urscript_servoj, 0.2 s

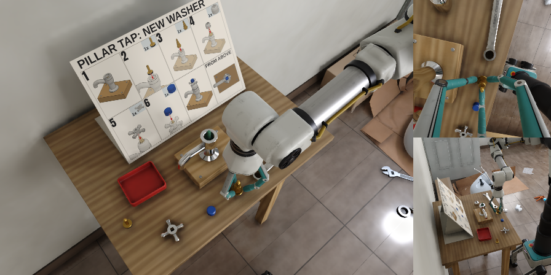R joints 71 40 -104 127 62 -79 -74, 404 -84 869, 0 0 -100, -97 26 0, 27, tips 0 -20 200, 17 10 200, -17 9 200. Torso joints 468. Base. Camera 177 175 1633, 43 -31 -85, -59 -81 0
servoj([1.2379, 0.7036, -1.8181, 2.2113, 1.0794, -1.3718, -1.2905])
rq_move(216)
set_thumb([0.000, -0.020, 0.200])
set_index([0.017, 0.010, 0.200])
set_middle([-0.017, 0.009, 0.200])
set_torso([0.468])
set_base([0.000, 0.000, 0.0000])

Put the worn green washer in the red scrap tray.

servoj([1.2860, 0.7177, -1.7856, 2.2574, 1.1433, -1.4094, -1.2883])
rq_move(214)
set_thumb([0.000, -0.021, 0.200])
set_index([0.018, 0.010, 0.200])
set_base([0.000, 0.000, 0.0001])
